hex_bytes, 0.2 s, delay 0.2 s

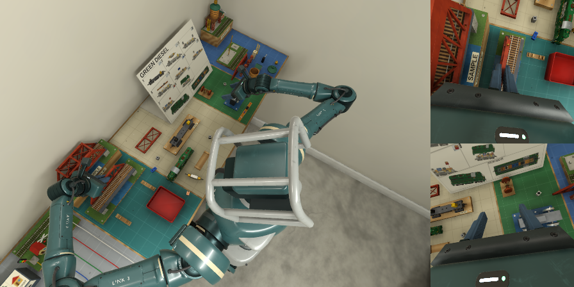R 160 908 697, -55 76 34, 52 -1 85, 70. L -335 941 265, 25 86 44, 87 0 -49, 6. Base. Camera 1057, 10 90 42, 99 -11 0

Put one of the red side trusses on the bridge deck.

8008008008008008005D38068007F980180C802CEE800800800
